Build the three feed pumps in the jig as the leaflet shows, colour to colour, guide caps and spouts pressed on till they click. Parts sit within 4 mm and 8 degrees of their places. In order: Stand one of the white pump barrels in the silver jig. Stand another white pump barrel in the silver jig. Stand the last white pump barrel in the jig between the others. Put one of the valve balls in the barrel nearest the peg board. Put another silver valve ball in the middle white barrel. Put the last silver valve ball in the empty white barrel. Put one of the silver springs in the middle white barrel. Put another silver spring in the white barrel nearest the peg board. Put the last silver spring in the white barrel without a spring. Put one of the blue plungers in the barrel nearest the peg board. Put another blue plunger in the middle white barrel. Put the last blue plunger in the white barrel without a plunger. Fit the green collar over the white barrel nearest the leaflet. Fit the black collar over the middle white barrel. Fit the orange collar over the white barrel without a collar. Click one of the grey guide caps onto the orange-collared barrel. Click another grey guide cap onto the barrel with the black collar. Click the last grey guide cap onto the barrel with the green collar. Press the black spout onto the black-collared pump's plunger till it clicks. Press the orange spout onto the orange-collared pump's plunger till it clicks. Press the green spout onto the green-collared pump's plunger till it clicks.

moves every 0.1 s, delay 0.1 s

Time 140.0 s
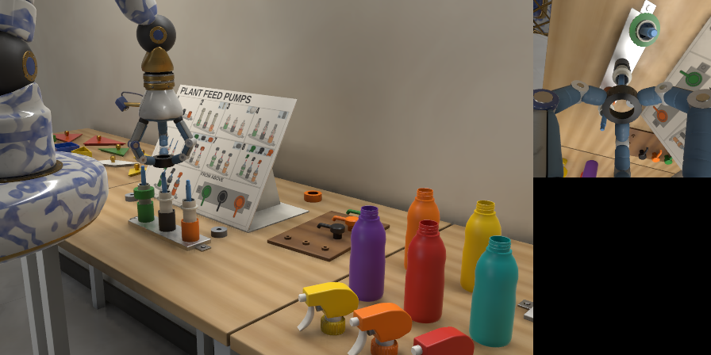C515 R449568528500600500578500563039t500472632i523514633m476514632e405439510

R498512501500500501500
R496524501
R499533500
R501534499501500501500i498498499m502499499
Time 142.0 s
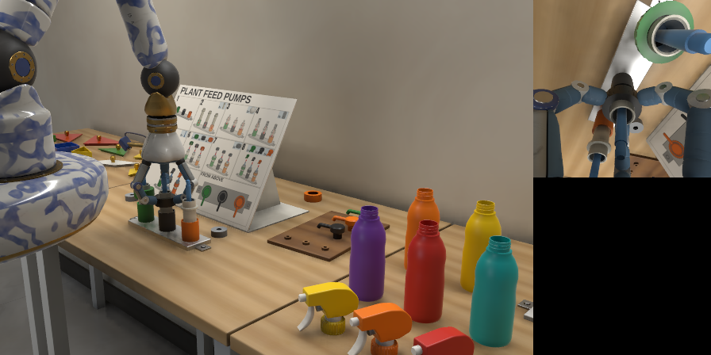C515 R448588528499600501578501563039t500472632i523514632m477514632e422450522

Rt500498500i502501500m498501500
R500496500t500498500i502501500m498501500
R500490500t500497500i503501500m498502500
R500480500t500495504i505503504m496503504
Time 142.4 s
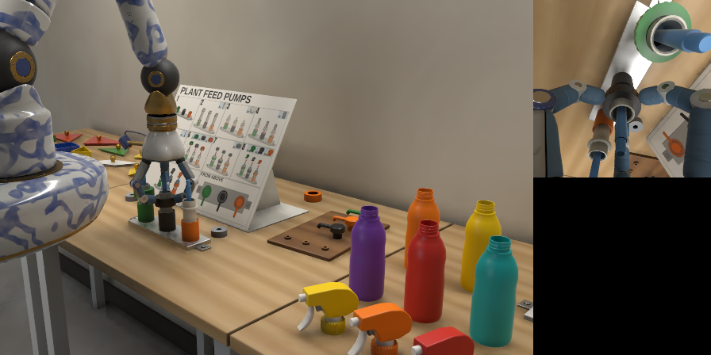C515 R448588528499600501578501563043t500470632i525515632m475515632e421449522

R500469500m496502504
R500462500e467481482
R500459500e468481477
R500462500e475483475
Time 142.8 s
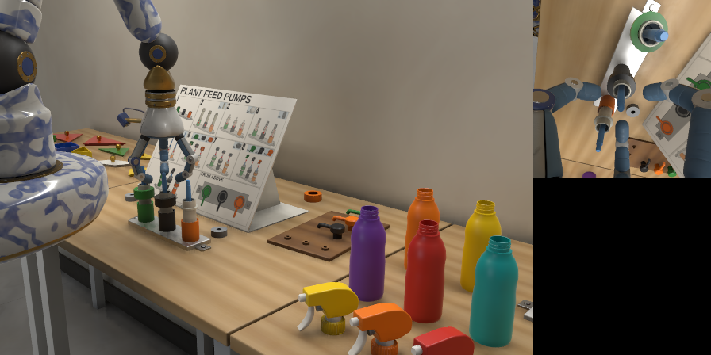C515 R448576528499600501578500563053t500466636i530517636m470517636e411443516

R500470499
R501481499
R501492500499500499500
hold
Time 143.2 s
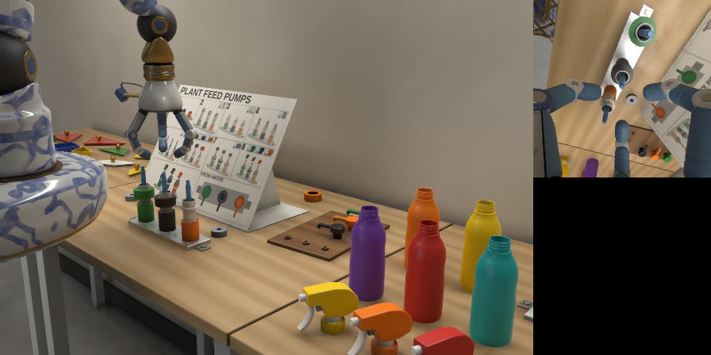C515 R449563528499600501578501563053t500465636i530517636m470517636e403437507

hold
R500500500
B503500500
B510500500
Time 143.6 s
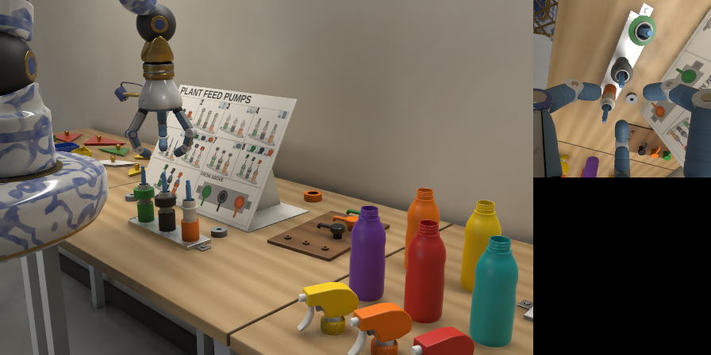C515 R449563528499600500578500563053t500465636i530517636m470517636e403437507

B521500500
B530500500
B536500500
B537500500
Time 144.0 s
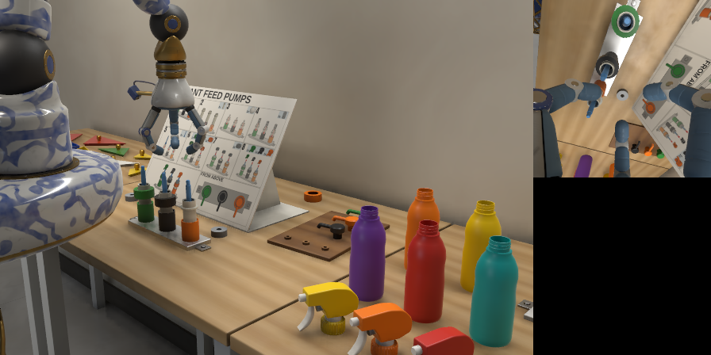C515 R455563534499600500578500563053t500465636i530517636m470517636e408437512

B534500500
B527500500
B517500500
hold
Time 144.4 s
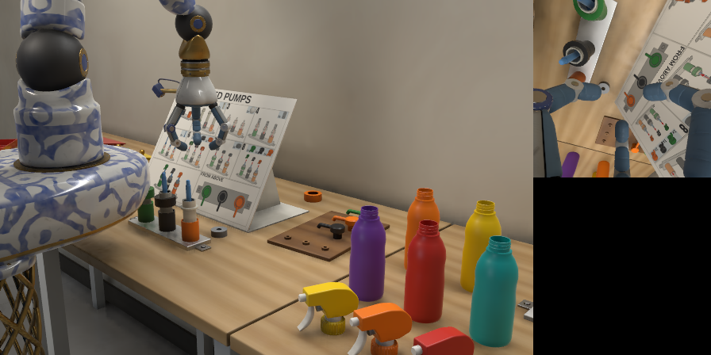C515 R465563544499600500578501563053t500465636i530517636m470517636e418437522

hold
hold
hold
hold
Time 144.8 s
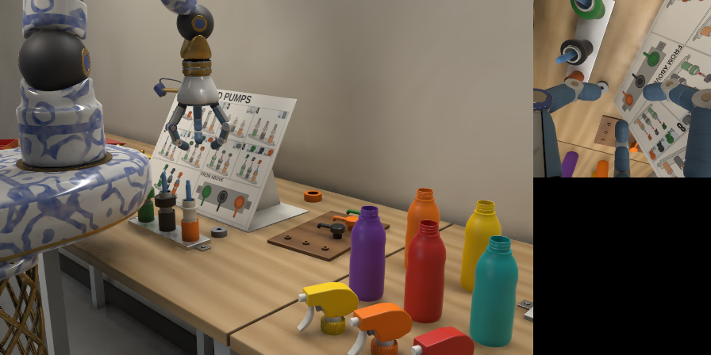C515 R465563544499600500578500563053t500465636i530517636m470517636e419437523

hold
R506489504
R514477510
R522468515
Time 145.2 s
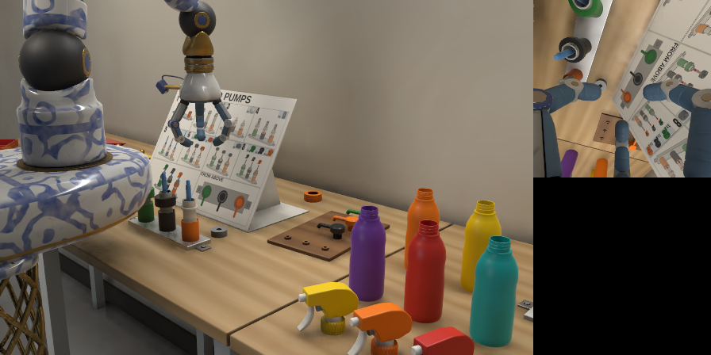C515 R467560545499600500578500563053t500465636i530517636m470517636e419437522

R528464519
R533463523
R535465525
R537469527
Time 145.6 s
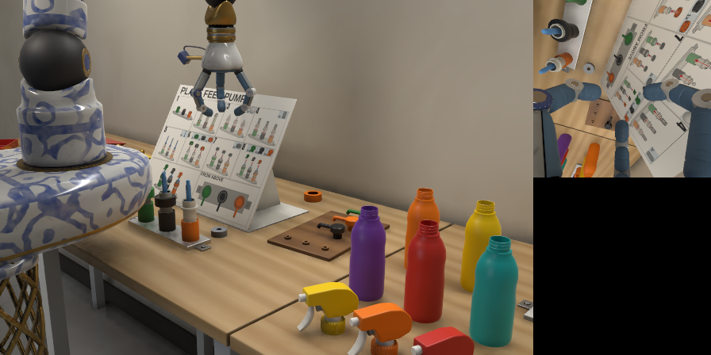C515 R477547552499600500578500562053t500465636i530517636m470517636e420436521

R538472528
R539477529e517518531
R541482530
R544489532
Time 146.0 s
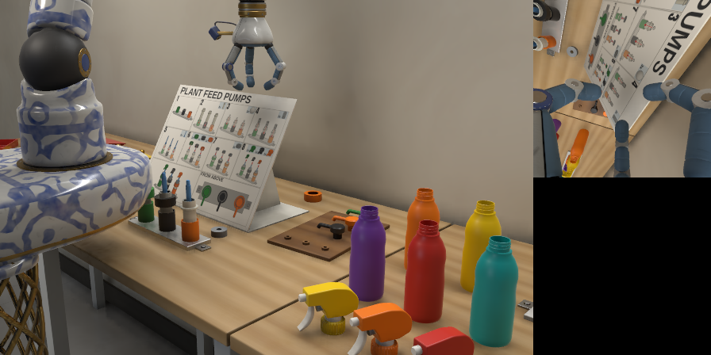C515 R496533565499600500578501562053t500465636i530517636m470517636e426442532

R545497532
R544508531
R541519528
R536533522
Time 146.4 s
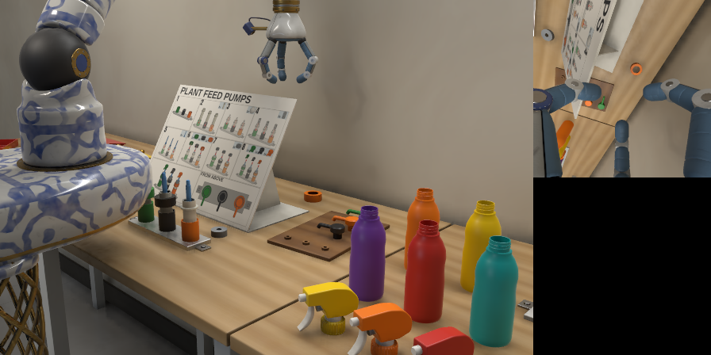C515 R514533578499600499578501562053t500465636i530517636m470517636e440454544

R529543515
R522550509e521533513
R516553505e516530512
R511555502501501499500e513527510
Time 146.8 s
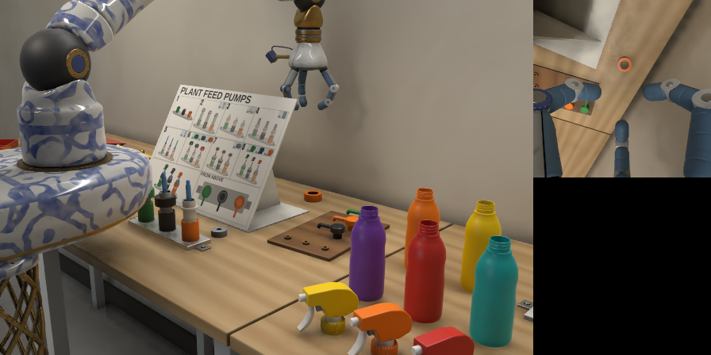C515 R526551583499600499578501562053t500465636i530517636m470517636e453470551

R507556500e511525508
R505556499e510526508
R504555499
R502553499
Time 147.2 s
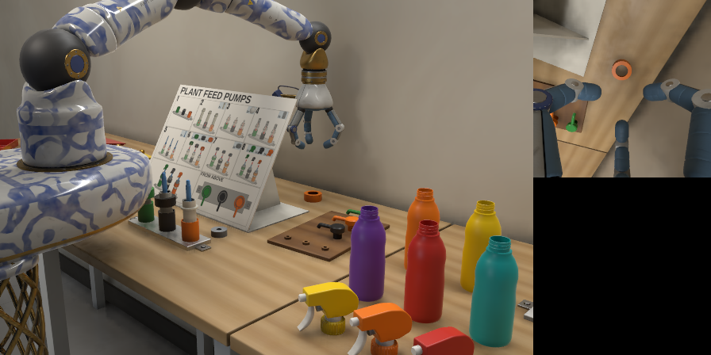C515 R529575583500600499579501562053t500465636i530517636m470517636e458482554

R501549499
R500540499
R500528500
R500515500
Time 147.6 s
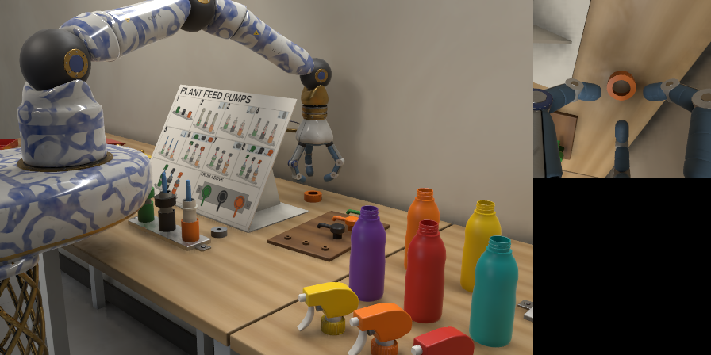C515 R529594583500600499578501562053t500465636i530517636m470517636e462493556

R500505500
hold
hold
R500508499
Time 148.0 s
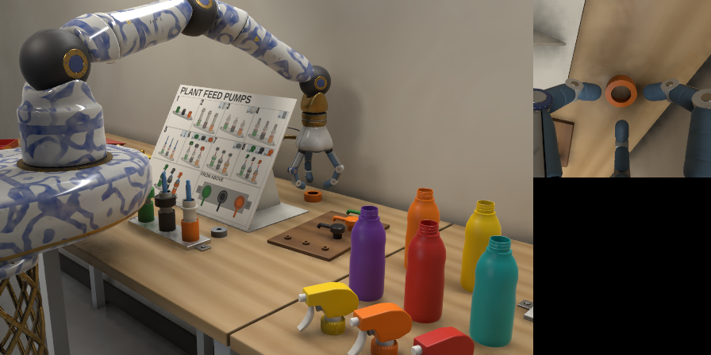C515 R529596583500600500578500562053t500465636i530517636m470517636e463495556

R500518498
R501520499
R500516500
R499509500
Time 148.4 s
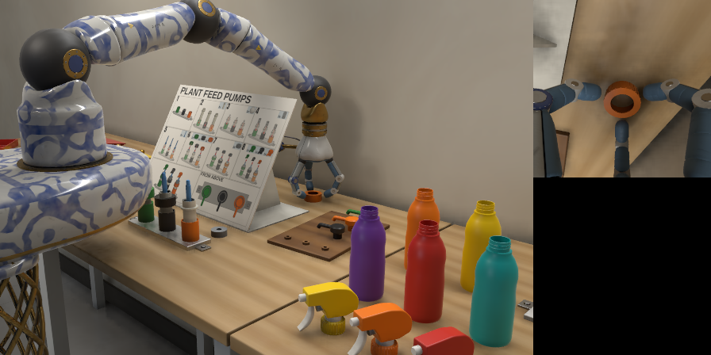C515 R529602583500600500578500562053t500465636i530517636m470517636e464499556

hold
hold
hold
Rt500506496i496498496m504498496
hold
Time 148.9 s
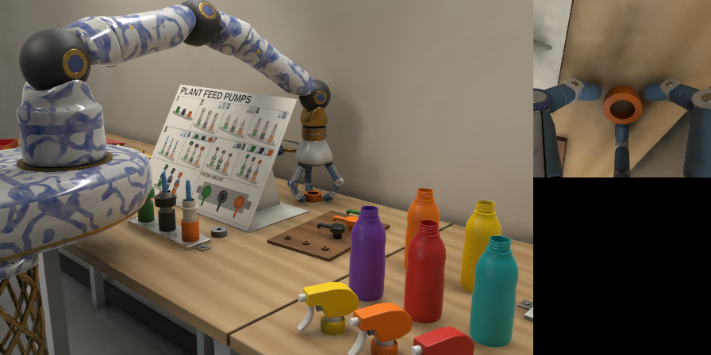C515 R529604583500600500578500562053t500465636i530517636m470517636e465500557

Rt500504497i496498497
Ri497498499m503498499
Rm503498500
hold
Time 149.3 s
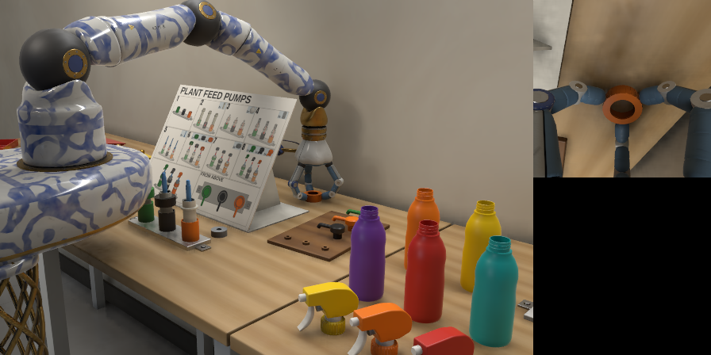C515 R529604583500600500578500562042t500471632i525515632m475515632e465500557

Rt500501500
Rt500502500m501500499
R501493499t500505499i495497498m505498498
R502482499t500507497i492495496m508495495
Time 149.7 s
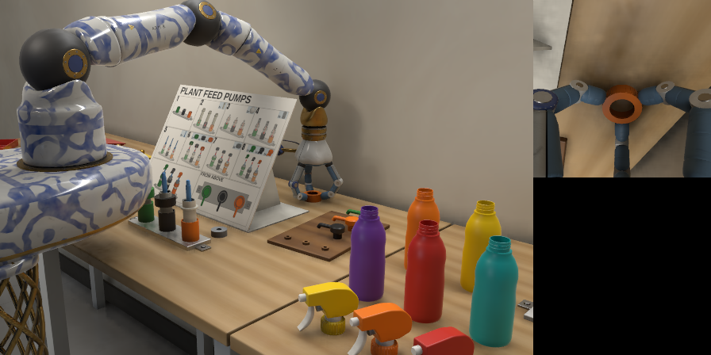C515 R529604583500600500578500562040t500472632i525514632m476514632e465500557

R506468495t500507497i491495495m509495495e497482497
R511458489t500505498i493496497m507496497e499478494
R516452483i495497498m505497498e501475490
R519451479t500503499
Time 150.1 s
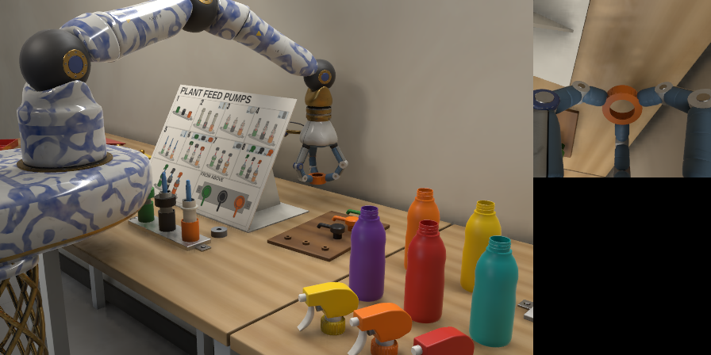C515 R533590580500600500578500562037t500473632i523513631m477513632e464493555

R518454474i497498499m503498499
R517455470t500502499i498499499m502499499
R513457466t500501499
R509461462i499499500m501499500
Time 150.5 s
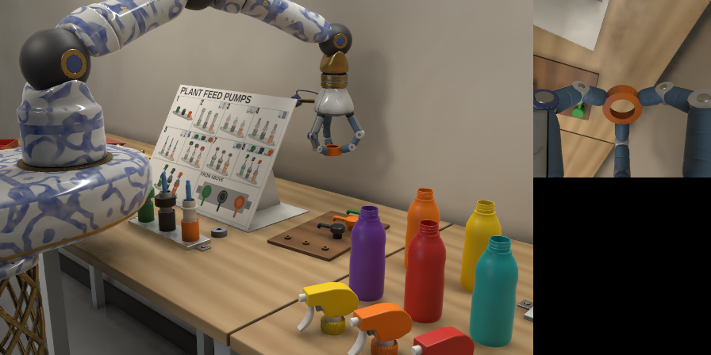C515 R540570568500600500578500562038t500473632i524514632m477513632e465482549

R503466458t500501500
R495471454
R487477452e486469485
R480484451i499499499
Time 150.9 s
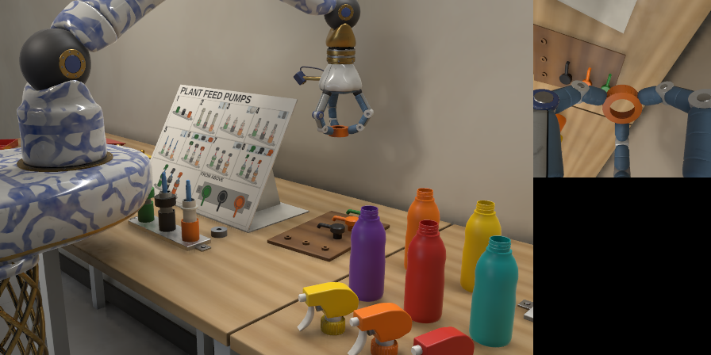C515 R539557550500600500579500562039t500473633i524514632m476513633e464469541

R473491454t500501499i499500499m501500499
R466496458
R459501465
R452506475t500502499i497498499m503498499e471475490
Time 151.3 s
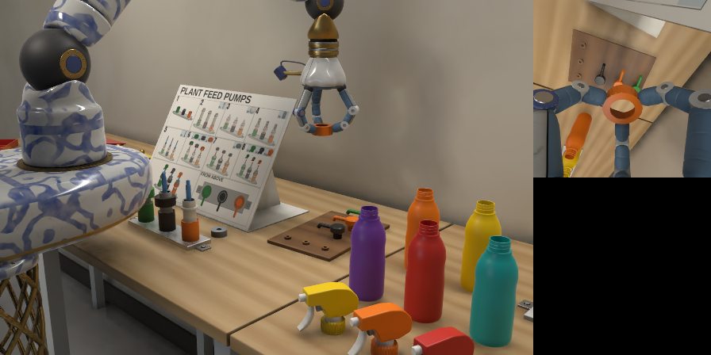C515 R526553531500600501579499562039t500473632i524515632m476514632e455455533

R449511489t500504499i495497498m505497498
R447514502t500504498i494496497m506496497
R449515513i495497498m505497498
R452515522499501500500t500503499i496498499m504498499
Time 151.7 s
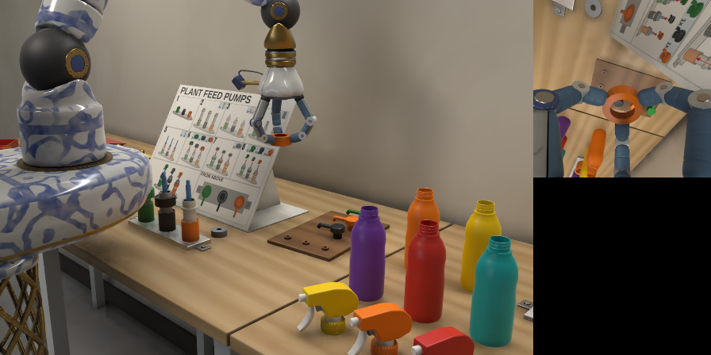C515 R505558528500600501579499562037t500473632i523514632m477513632e443446529

R459514524t500502499i497498499m503499499
R469512521i498498499m502499499
R481508515t500501499i498499499
Rt500501500i499499500m501499500
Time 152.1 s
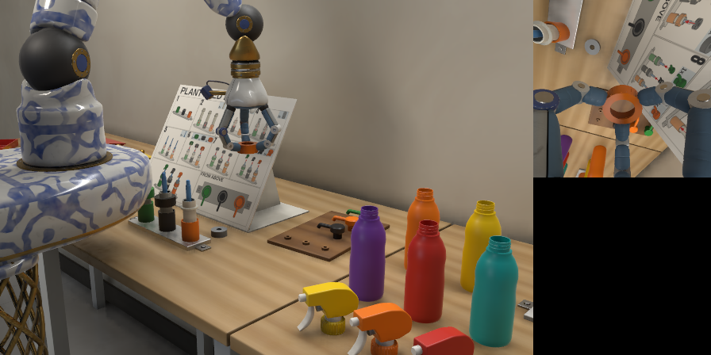C515 R490564538501600500579500561038t500473632i524514632m477514632e433443530

R498500501
Rt500501500i499500499
R500500500
Ri499500499m500500499 B496500500
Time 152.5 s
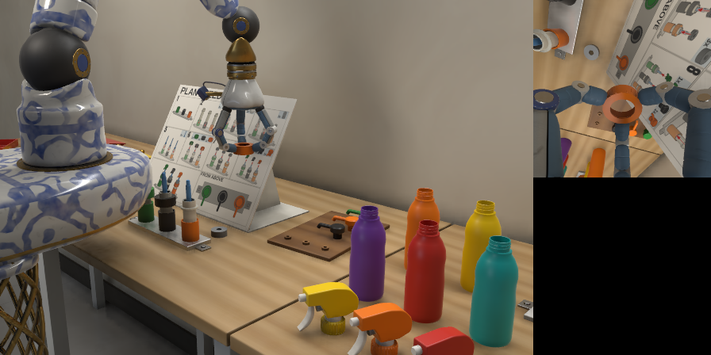C515 R489564539500600500579500561039t500473632i524514632m476514633e432443531

Rm501499499 B484500500
Ri498499499m502499498 B469500500
Rt500502499i497497499m504498498 B455500500
Rt500503498i496497498m505498498 B446500500
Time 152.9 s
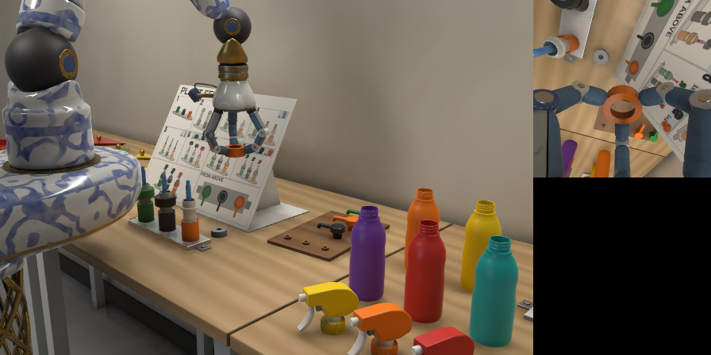C515 R482564533500600500579500561039t500473632i524515632m476514632e428443527

Ri495497498m505497498 B443500500
B448500500
Rt500503499i496498498m504498499 B458500499
B473500499
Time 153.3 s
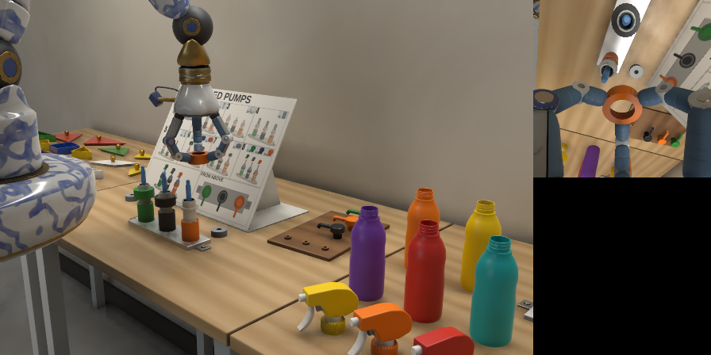C515 R466564517500600500579500561038t500473632i523514632m477513632e412443511

Rm503498499
Rt500502499i497498499m503499499
Ri498499499m502499499
Rt500501500
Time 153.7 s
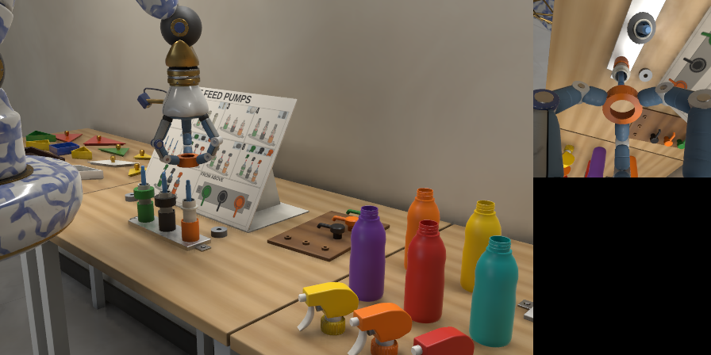C515 R463564514500600500579500561038t500473632i523514632m477514632e407443506

Ri499499500m501499500
hold
Rm502499499
Ri498499499
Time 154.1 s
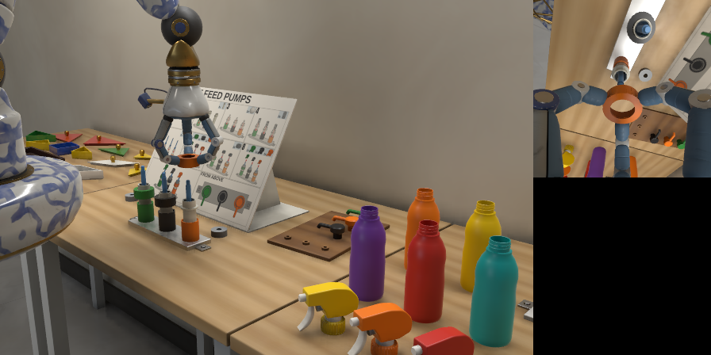C515 R463564514500600500579500561039t500473632i524514632m476514633e407443506

Rm501500499
Rt500501499
hold
R500506499m503498499
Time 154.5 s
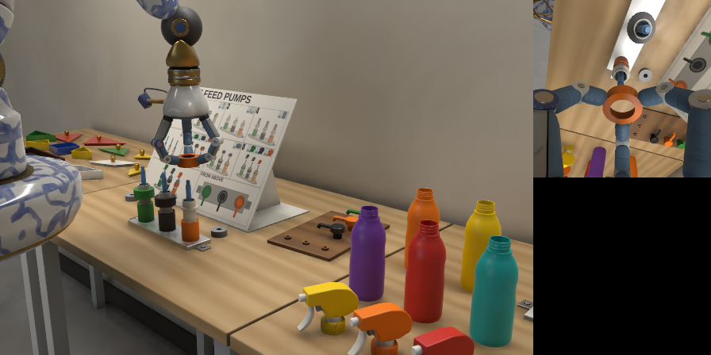C515 R463564514500600500579500561039t500473632i524514632m476514632e407443506

R499516499501500501500t500502499i497498498m504498498
R499525499t500503499i496497498m505497498
R499529499501500501500
R499531499
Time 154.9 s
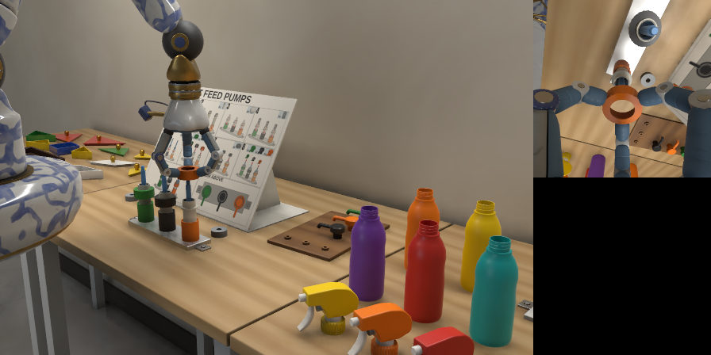C515 R463572513499600501579500561038t500473632i524514632m477514632e411446508

R499531499i496498499m503498499
R500526500i496499499
R500518500t500502499i497499499
R500513500m502499499
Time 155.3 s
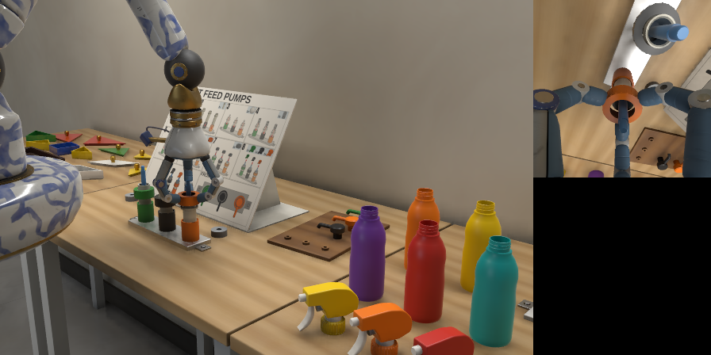C515 R463584513499600501579500561038t500473632i523514632m477513632e420452512

R500513500i498499499
R499510500t500501500m501500500
Ri499499500
Ri499499499
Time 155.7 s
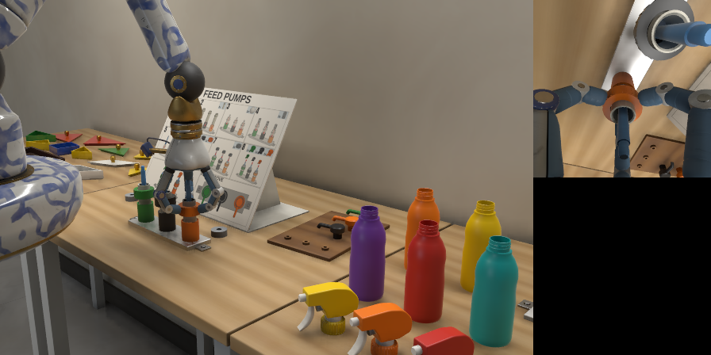C515 R463588513499600501579500561038t500473632i523515632m476514633e424455513

Rm502499499
hold
Ri498499499
hold
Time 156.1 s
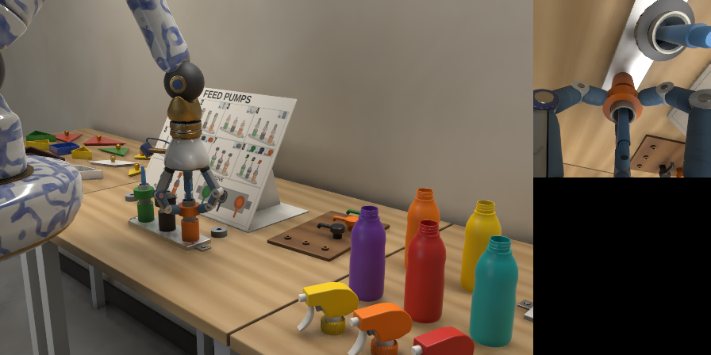C515 R462588513499600501579500561039t500473632i524515632m477514632e424455513

Ri499499500m501499500
R501499500t500499500i501500500m499500500
Rm499501500
Rt500498500i502501500m498501500
R500494500t500497500i502502500m498501500
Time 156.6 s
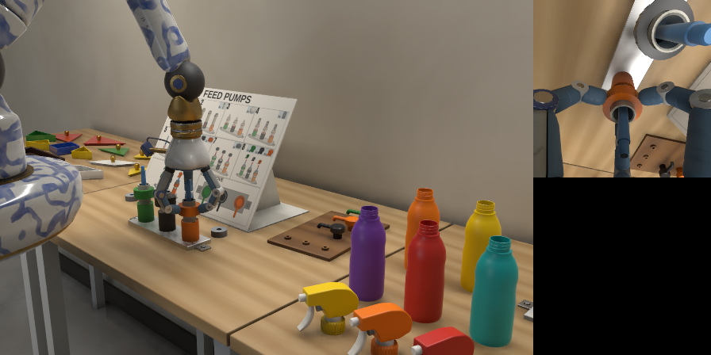C515 R463588513499600501579500561041t500472633i525515632m476514633e424455513

R500486500t500496501i503502502m497502501
R500474500t500495503i504502504m495503504e480487496
R500462500m496502503e472481492
R502460499t500498501
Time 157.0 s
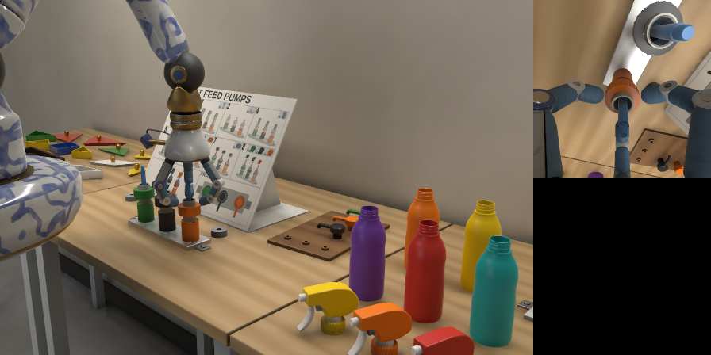C515 R463582513499600501579500561048t500468634i528517634m472516634e419451512

R506467498499498500500
R516482496499494500500i501500500
R528499494498490499500
R534510492497487499500t500499501
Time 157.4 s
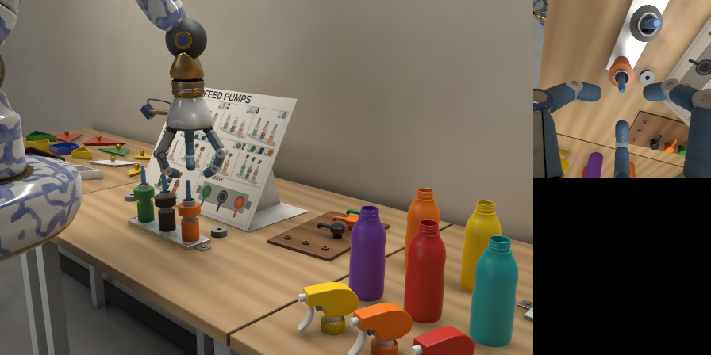C515 R465569512499600501577500564053t500466635i530518636m470517636e412446508

R534515494497485499500
R526516500498485499500
R515517508498486499500
R504521516498485498500
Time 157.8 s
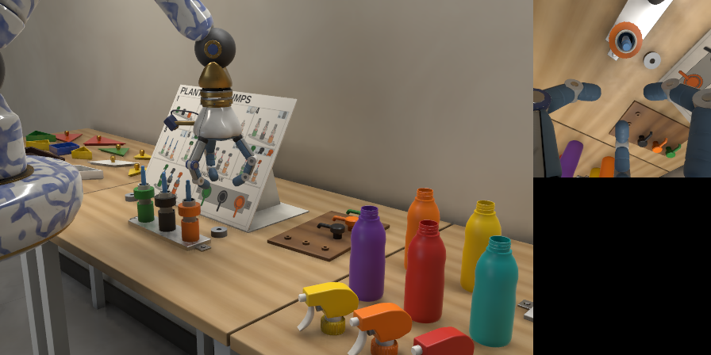C515 R479575510500600497562502578054t500465636i530518636m470517636e423453511

R496525522497483498500
R491529524497483499500
R489534525497482500500
R490534521498485500500e503523521
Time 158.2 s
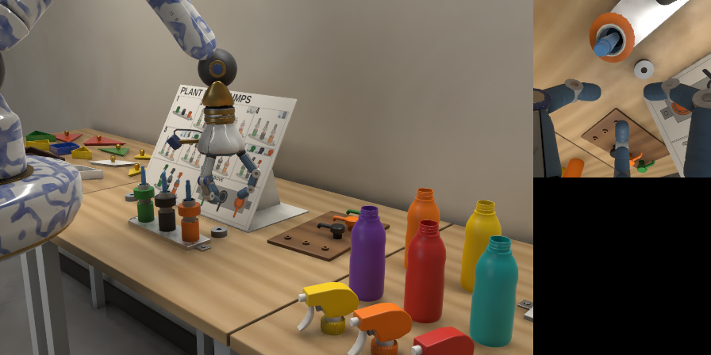C515 R479585518502600493542506591054t500465636i530518636m470517636e426460517

R493531514498489500500e504521517
R496520507499494499500e504514509
R499509502e502505502
Re501500499
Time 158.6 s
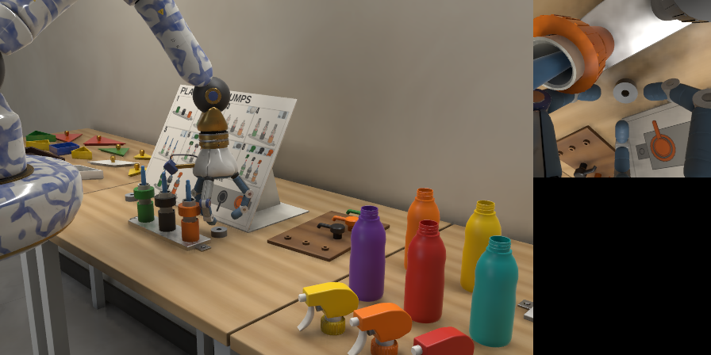C515 R476597524503599490526509596054t500465636i530518636m470517636e428468524

hold
hold
hold
R500507500t500503498i497498497m503498497
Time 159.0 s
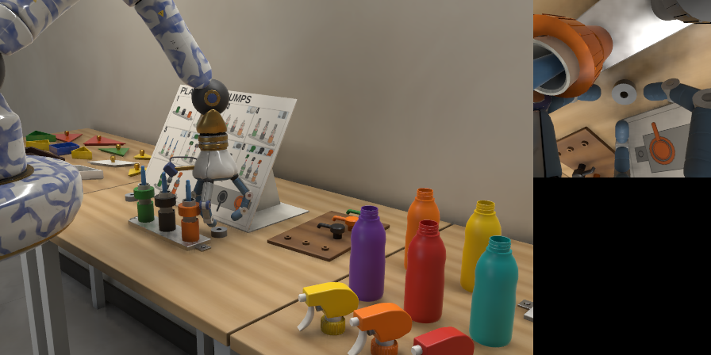C515 R476598524504599490526508596054t500465636i530518636m470517636e428468524

R501515500t500504498i495497498m504498498
R501517500t500512495i484491493m515491493
R500514500t500502499i499500500m500500499
R500507500t500507496i490494493m511494493
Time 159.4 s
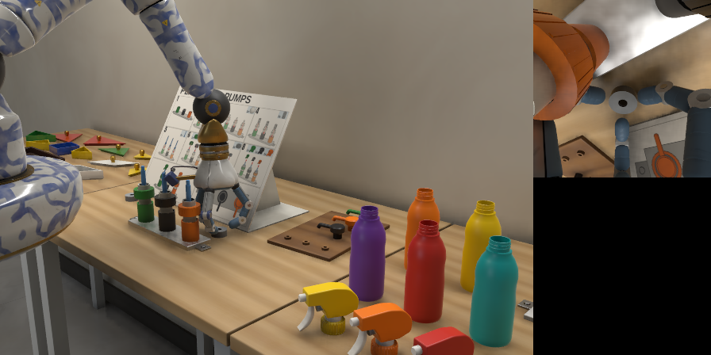C515 R476603524504599490526509596041t500471633i524514633m476514633e430472525

R500502500t500496501i506503501m494503501
Ri505503501
Ri507504503m493504503
hold
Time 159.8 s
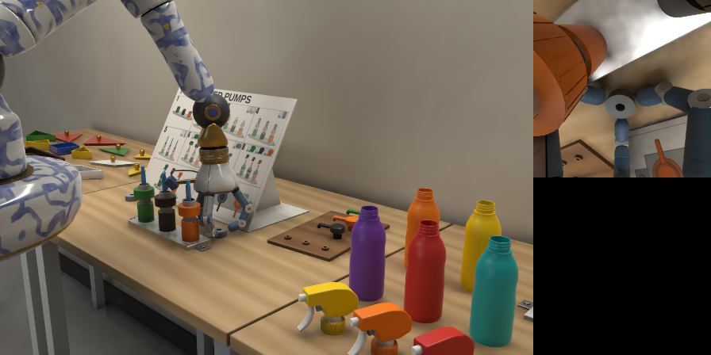C515 R476605525504599490526508596041t500471633i524514632m475514632e431473525

Ri498499500m502499501
Rt500506500i496498500m507496500
Rt500510500i496498500m504498500
Rt500506500i496498500m505498500
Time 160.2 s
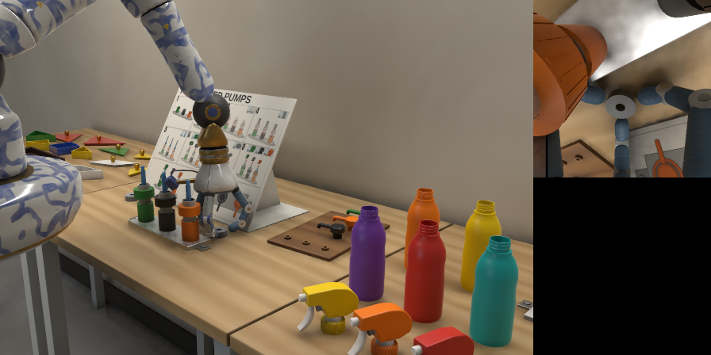C515 R476605524504599490526508596037t500473633i524514633m478513633e431473525

Rt500503500i496497500m504498500
Rt500502500i496497500m500499500
Rt500502498i495497497m505497497
Rt500510493i485492489m516491489
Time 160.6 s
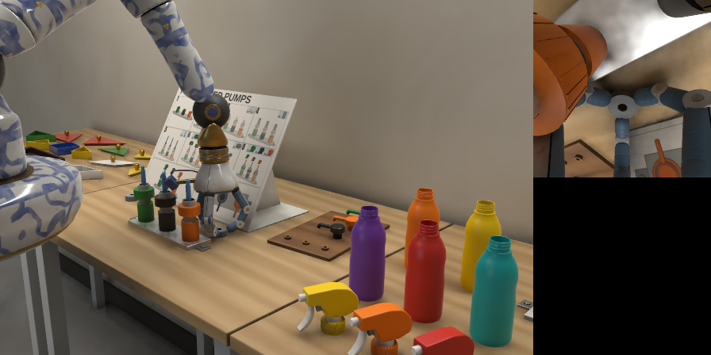C515 R476605525504599490526508596030t500478633i520511633m479512633e431473525

R500498500t500514490i481489485m521488484
R500490500t500512492i483490488m518490488
R500483500t500511494i484490489m517491489
R500487500t500510494i485491489m516492489
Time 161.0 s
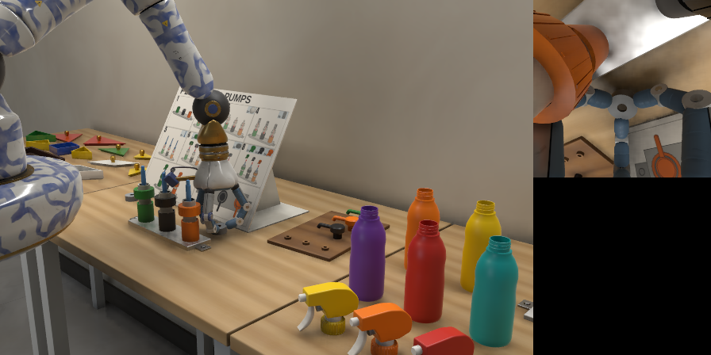C515 R476603524504599490526508596027t500479631i519511632m481510632e430472525

R500495500t500509494i486491490m515492490
Rt500508495i487492491m514493491
Ri488492492m513494492
R500497500t500507496i489492492
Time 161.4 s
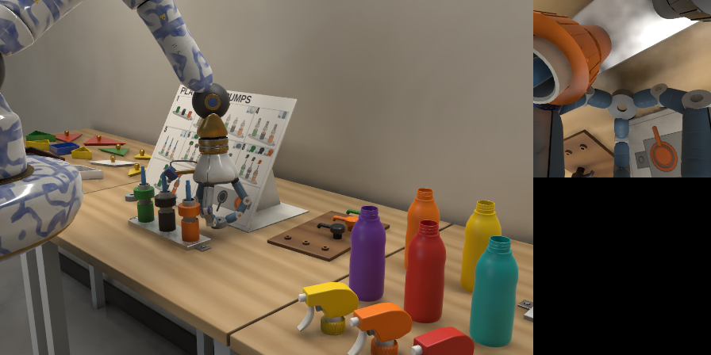C515 R476600524504599490526508596027t500479632i519511632m481510632e429470524

R500487499500497500500
R499475497499494501500m512494493
R498465495499489501500e483477491
R497459493498485501500e480473487
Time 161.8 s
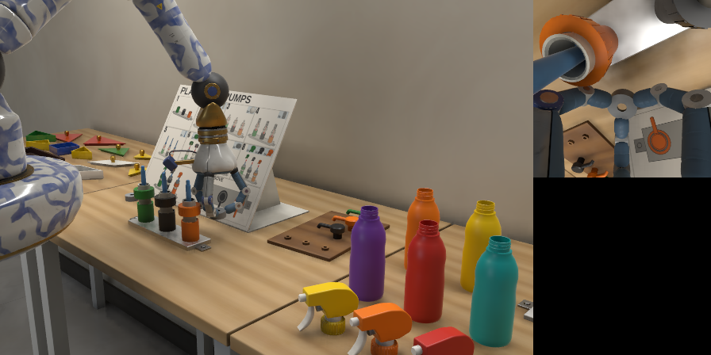C515 R476593524504599490520509598027t500478632i519511632m481510632e427466522

R495460492497482501500t500509495i487491491m514493491e481472484
R495462491497482501500t500510494i485490489m516492489e482474482
R493465490497482501500t500511493i484490488e482476482
R490466490497482501500e481477480
